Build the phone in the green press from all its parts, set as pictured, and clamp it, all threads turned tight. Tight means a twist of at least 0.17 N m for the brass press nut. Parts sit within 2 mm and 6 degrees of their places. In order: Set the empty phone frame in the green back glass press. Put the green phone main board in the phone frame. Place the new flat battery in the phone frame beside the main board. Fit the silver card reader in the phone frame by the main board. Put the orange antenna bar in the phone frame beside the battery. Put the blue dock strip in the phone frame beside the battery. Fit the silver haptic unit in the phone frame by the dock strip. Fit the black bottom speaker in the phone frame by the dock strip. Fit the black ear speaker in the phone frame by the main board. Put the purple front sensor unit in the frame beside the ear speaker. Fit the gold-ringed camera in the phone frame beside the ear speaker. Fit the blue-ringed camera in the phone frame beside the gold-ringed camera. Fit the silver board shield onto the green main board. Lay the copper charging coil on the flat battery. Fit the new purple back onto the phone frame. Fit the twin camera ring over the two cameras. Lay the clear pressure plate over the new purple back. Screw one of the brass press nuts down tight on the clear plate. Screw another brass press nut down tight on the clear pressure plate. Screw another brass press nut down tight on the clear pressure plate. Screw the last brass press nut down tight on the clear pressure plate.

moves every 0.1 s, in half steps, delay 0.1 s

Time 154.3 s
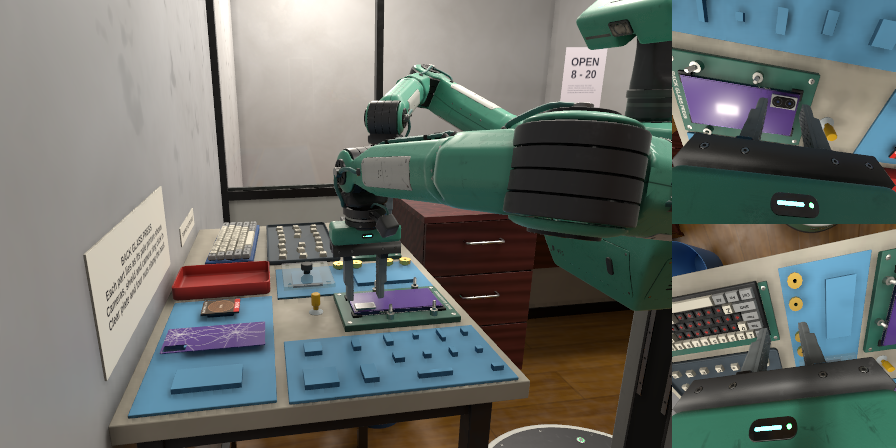C516 R525566497499600500516500401036e562495581 L511582429501600503401502486041e551516345

L504504499
hold
hold
L502508499
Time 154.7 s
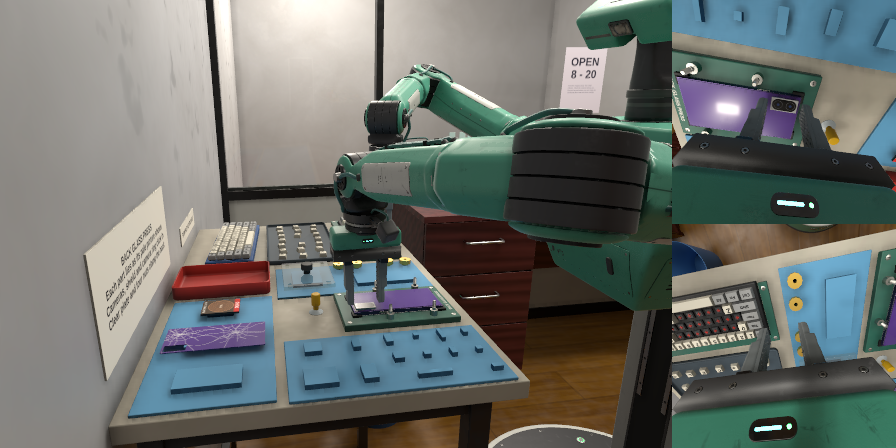C516 R525566497499600500516500401036e562495581 L511584429501600504401502486041e551517344

L502516499500502500500
L502514499
hold
hold
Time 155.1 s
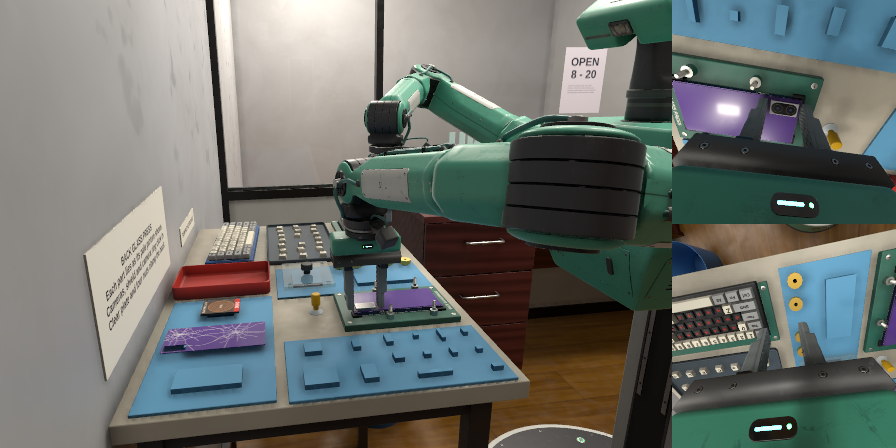C516 R525566497499600500516500401036e562495581 L511587429501600504401502486041e550519345

L502498499501500502497
hold
hold
L502498499500500500497
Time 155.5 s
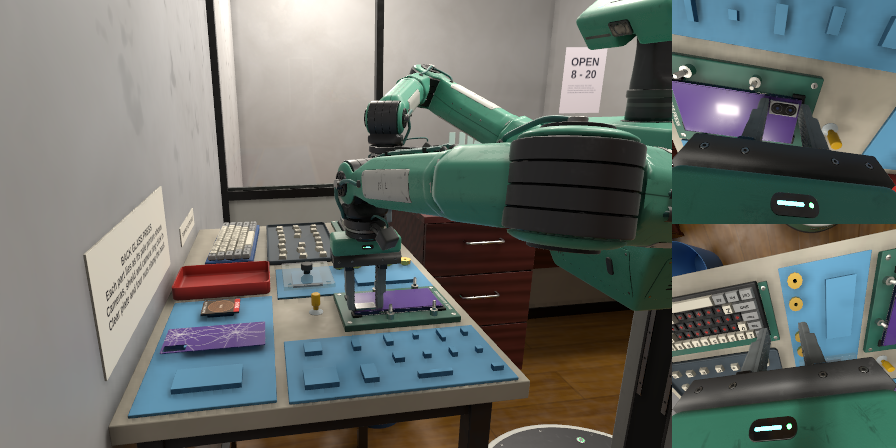C516 R525566497499600500516500401036e562495581 L511587429501600504401501486038e550519344

hold
L502498499500500500497
hold
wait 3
L503488497e501492502
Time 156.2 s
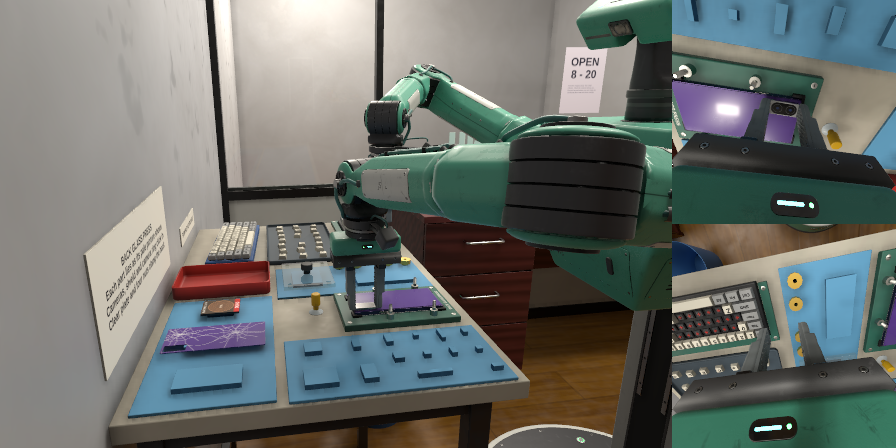C516 R525566497499600500516500401036e562495581 L511586429501600504401501486034e550519345

L503476497e502486501
L502466499498498501500e503480503
L502466499496498501500
L501478498496498501500
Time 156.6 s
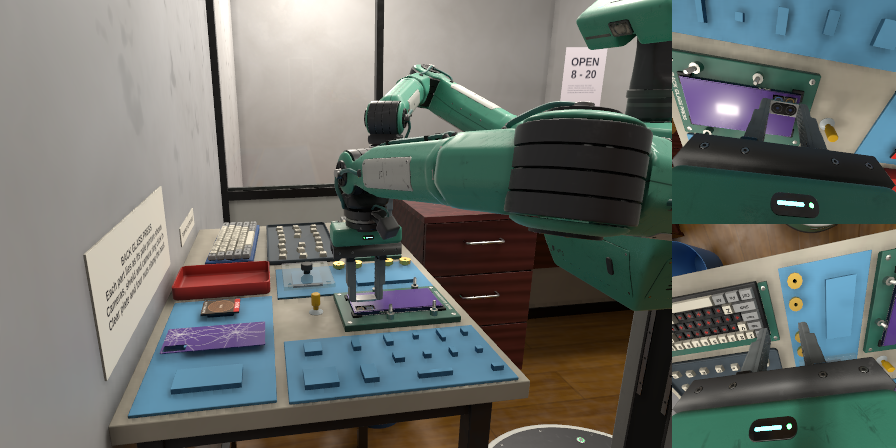C516 R525566497499600500516500401036e562495581 L511582429501600503401501486034e551516345

L501496498496496501500
L501516498
L501526498
L501526498
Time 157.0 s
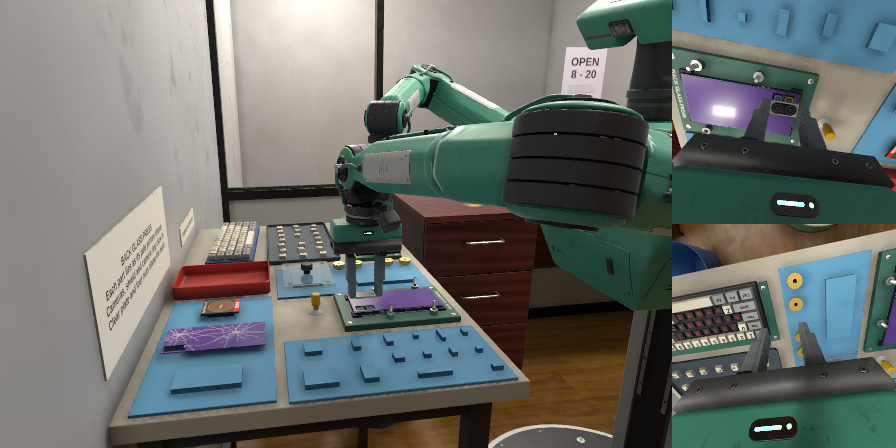C516 R525566497499600500516500401036e562495581 L511582429500600500401500484034e551514346

L501520498
L502510499
hold
hold
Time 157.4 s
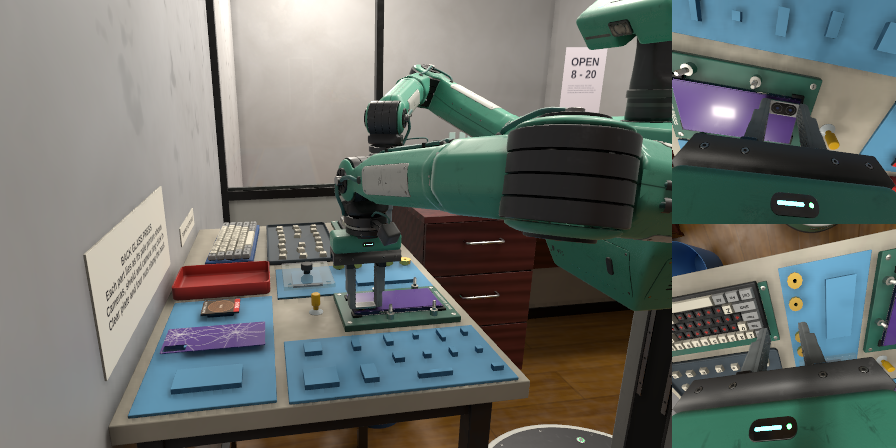C516 R525566497499600500516500401036e562495581 L511586429500600501401500484034e550517346

hold
L502500499
L502502499
hold
L501502498
hold
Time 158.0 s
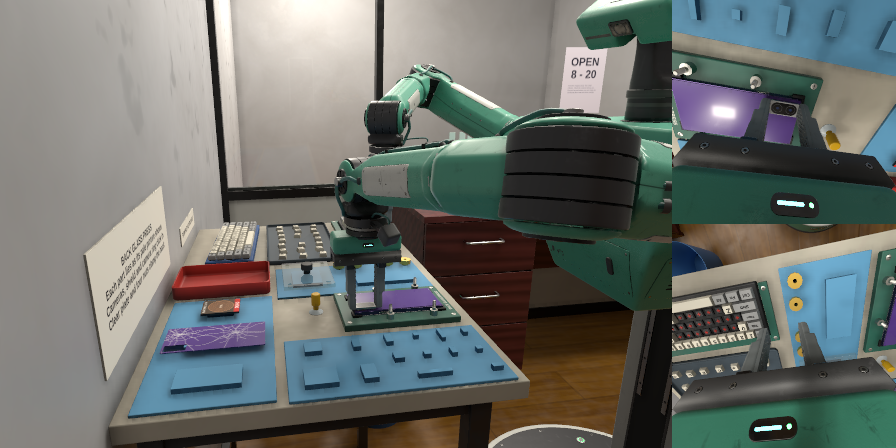C516 R525566497499600500516500401036e562495581 L511586429500600501401500484034e550517346

L501500498501500502504
hold
hold
hold
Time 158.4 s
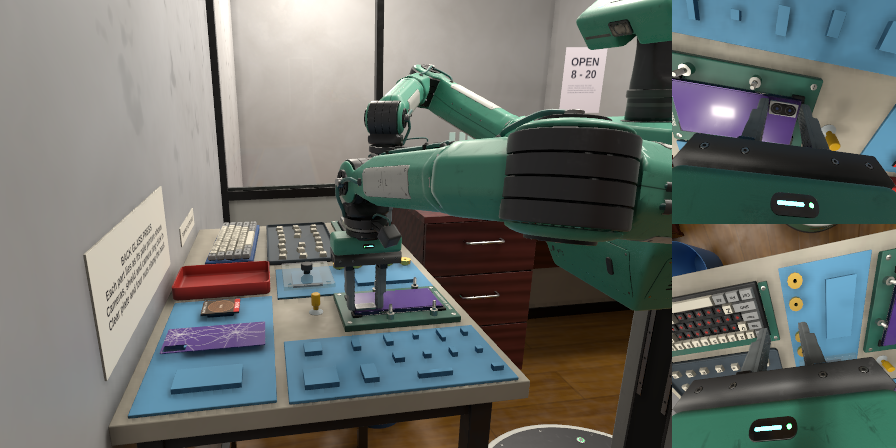C516 R525566497499600500516500401036e562495581 L511587429499600501401500484038e550517346

L502496499
L502490499
L502486499
hold
hold
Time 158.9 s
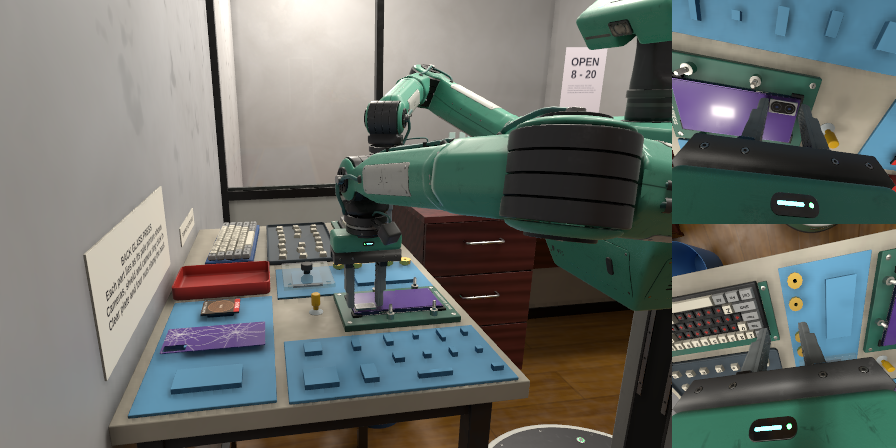C516 R525566497499600500516500401036e562495581 L511585429499600501401499484038e550517346

hold
L502498499500500500462
hold
hold
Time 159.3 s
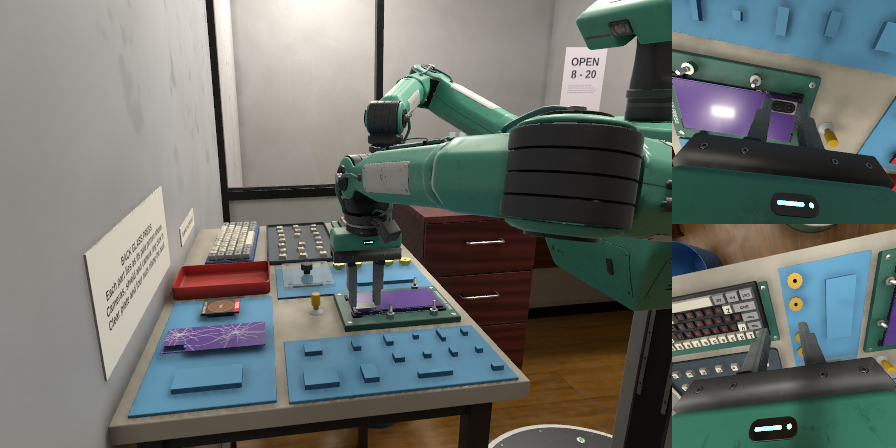C516 R525566497499600500516500401036e562495581 L511585429499600501401500484019e550517346

hold
L504500499
hold
L501508498
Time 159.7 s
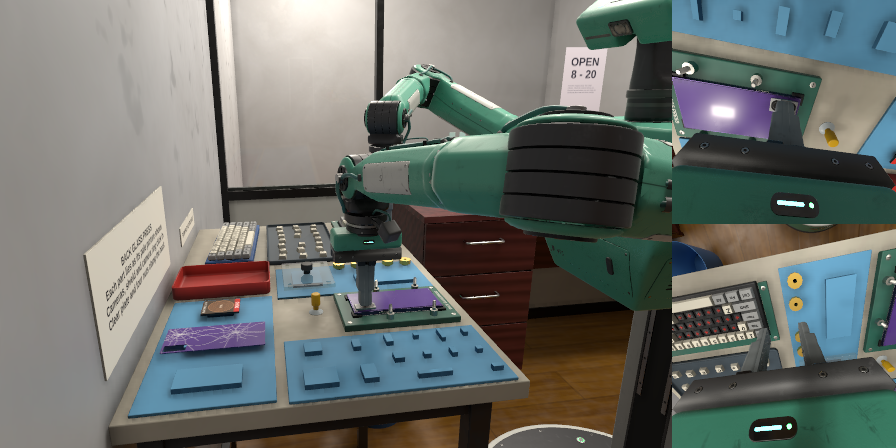C516 R525566497499600500516500401036e562495581 L511585429499600501401500484000e550517346

L501514498
L501516498
L501520498e497506503
L501524498
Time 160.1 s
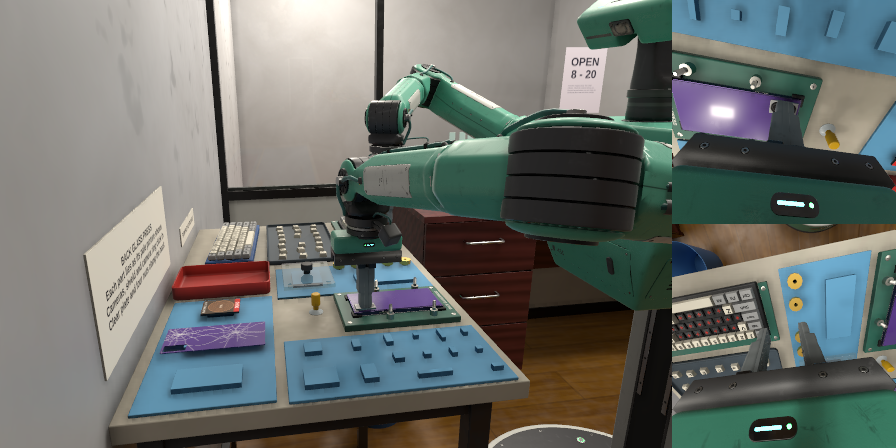C516 R525566497499600500516500401036e562495581 L511586429499600501401499484000e550517345

L501528498
hold
hold
R490502492500500500497 L501516498
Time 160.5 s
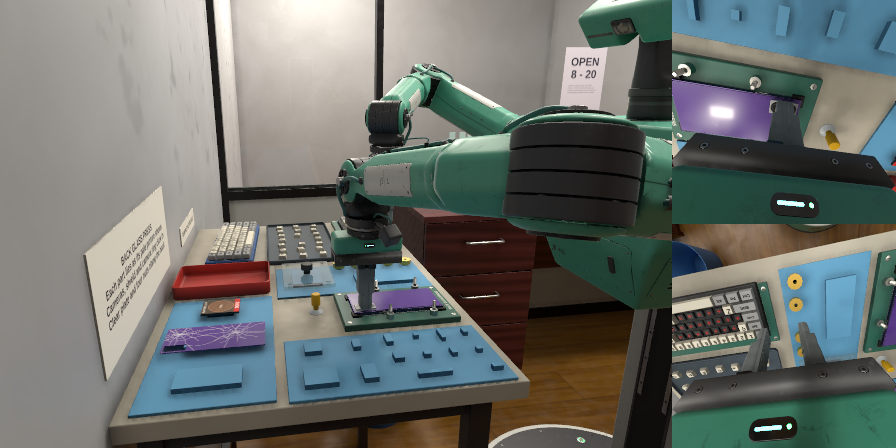C516 R525566497499600500516500401036e561495581 L511586429499600501401499484000e550517346

R479506485 L501504498
R462510473 L502496499
R448514462 L502488499
R436518455e451496441 L504480499
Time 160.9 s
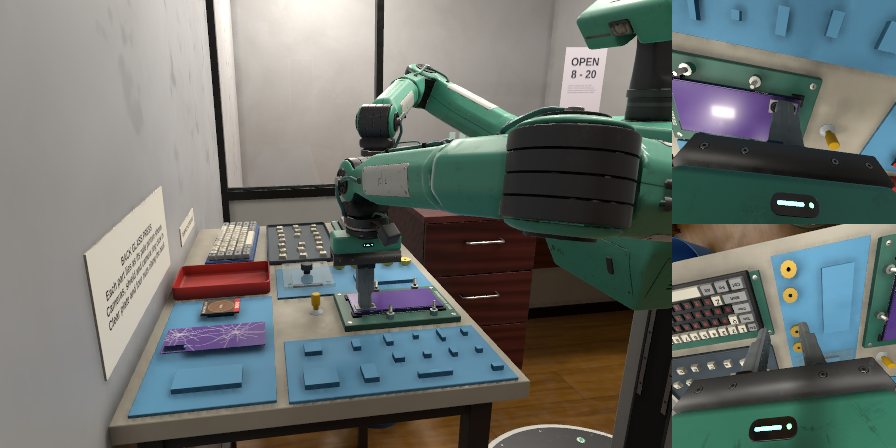C516 R519568493500600500516500401035e558495577 L511586429500600501401500484000e550517346

R431520452e450500437 L505474497
R428520449499502502500e449506433 L508470490500492500500
R428522449e451510432 L513468480500480500500
R428522449 L525470462500462500500
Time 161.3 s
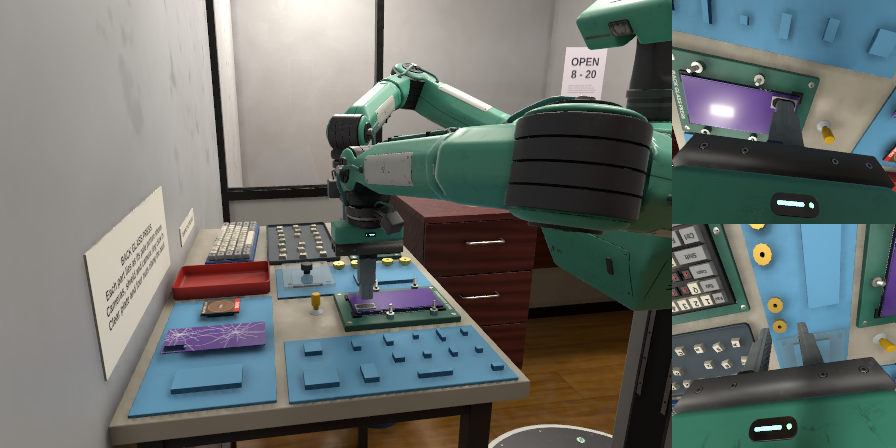C516 R503573484500600500515500401033e547495565 L511581428500600501402500480000e551515345

R429522451 L539474444500448500500e538476448
R431520452 L549472427500438500500e553472434
R439516458501502502500 L555470419500436500500e561478428
R457512470 L558470414500436500500e569482426
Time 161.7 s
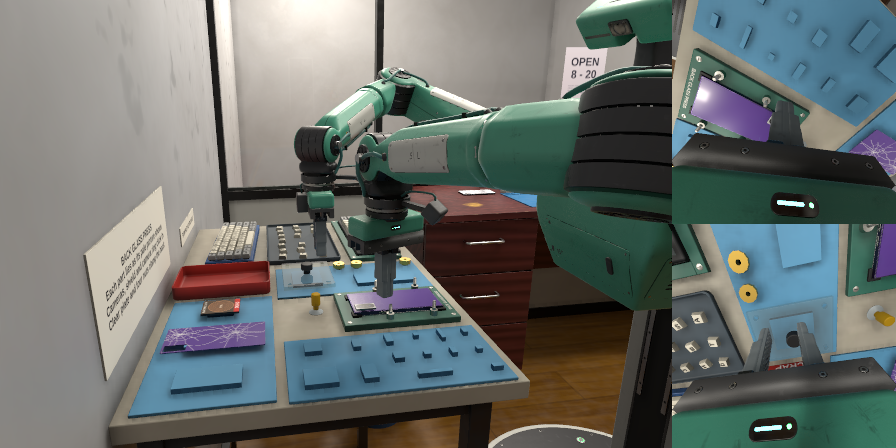C516 R488578474500600500515500401033e538498551 L519575415499600501417500444000e559509334

R474508480 L558468414500434500500
R489502490 L558468414500434500500
R498500499 L558470414499434498500
L556470415499434498500e587496437
